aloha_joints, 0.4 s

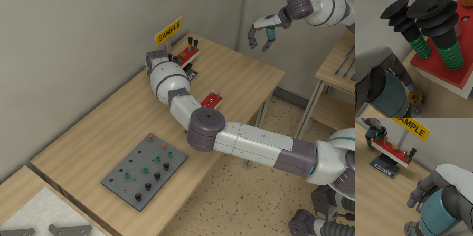R joints 132 47 -68 119 74 -94 59, 691 -115 239, 0 0 -100, 99 15 0, 28, tips 21 34 153, 34 82 155, 9 82 154. L joints -48 147 78 60 96 -49 6, 1028 217 25, -1 0 -100, -93 37 1, 8, tips 22 -39 153, 23 -82 154, 9 -54 81. Torso joints 285. Camera 92 997 1123, 47 -47 -75, -71 -71 0
[-0.833, 2.570, 1.357, 1.041, 1.673, -0.850, 0.101, 0.07, 0.022, -0.039, 0.153, 0.023, -0.082, 0.154, 0.009, -0.054, 0.081, 2.311, 0.825, -1.188, 2.068, 1.292, -1.635, 1.038, 0.24, 0.021, 0.034, 0.153, 0.034, 0.082, 0.155, 0.009, 0.082, 0.154, 0.285]

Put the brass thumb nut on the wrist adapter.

[-0.737, 2.506, 1.330, 1.171, 1.652, -0.899, 0.207, 0.00, 0.025, -0.068, 0.142, 0.028, -0.052, 0.144, 0.009, -0.055, 0.080, 2.312, 0.824, -1.188, 2.070, 1.293, -1.637, 1.040, 0.24, 0.021, 0.034, 0.153, 0.034, 0.083, 0.155, 0.009, 0.082, 0.154, 0.285]
